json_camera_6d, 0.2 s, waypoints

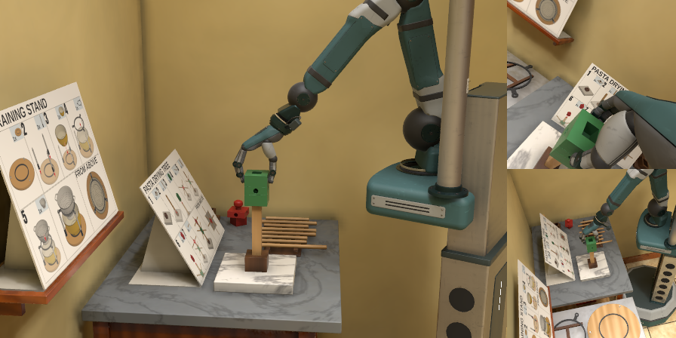R 6 22 1783, -1 99 14, -99 -3 16, 53, tips 15 10 124, 21 78 125, 4 79 125. Base. Camera 754, 0 -97 -26
{"arm": {"position": [0.006, 0.022, 1.783], "rotation": [-0.162, 0.137, -0.977, -0.987, -0.035, 0.159], "gripper": 0.053, "thumb": [0.015, 0.010, 0.124], "index": [0.021, 0.078, 0.125], "middle": [0.004, 0.079, 0.125]}, "base": [0.000, 0.000, 0.000]}

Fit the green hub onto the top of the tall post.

{"arm": {"position": [0.006, 0.023, 1.784], "rotation": [-0.160, 0.135, -0.978, -0.987, -0.031, 0.158], "gripper": 0.038, "thumb": [0.016, 0.023, 0.123], "index": [0.021, 0.071, 0.124], "middle": [0.004, 0.074, 0.124]}, "base": [0.000, 0.000, 0.000]}
